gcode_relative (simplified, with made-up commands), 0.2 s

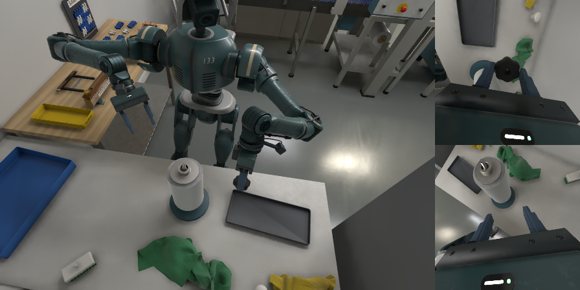R 415 -87 350, 38 47 -80, 76 -65 -2, 64. L 502 287 312, 36 1 -93, 93 -4 36, 52. Base. Camera 855 284 938, -59 -14 -80, -27 96 3

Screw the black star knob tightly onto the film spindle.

T2 G91 G1 X-1.7 Y-42.0 Z18.6 A-2.5 B3.6 C3.3 S42.1
